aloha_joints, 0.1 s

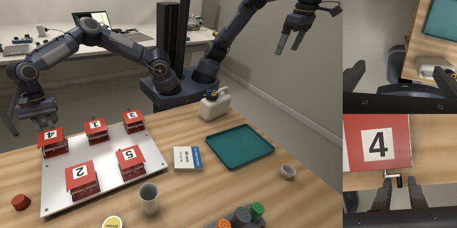R joints -61 -46 -107 65 -41 69 -55, 168 -751 61, 27 -3 -96, -12 -99 0, 26. L joints -27 29 -1 54 -18 105 22, 488 116 349, 0 0 -100, 0 -100 0, 110. Torso joints 438. Base. Camera 811 -661 556, -63 47 -62, 56 83 6
[-0.464, 0.513, -0.014, 0.940, -0.318, 1.834, 0.390, 1.00, -1.070, -0.808, -1.864, 1.126, -0.723, 1.211, -0.957, 0.23, 0.438, 0.000, 0.000, 0.000]

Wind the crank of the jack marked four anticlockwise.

[-0.464, 0.513, -0.014, 0.940, -0.318, 1.834, 0.390, 1.00, -1.072, -0.807, -1.864, 1.125, -0.723, 1.213, -0.957, 0.07, 0.438, 0.000, 0.000, 0.000]
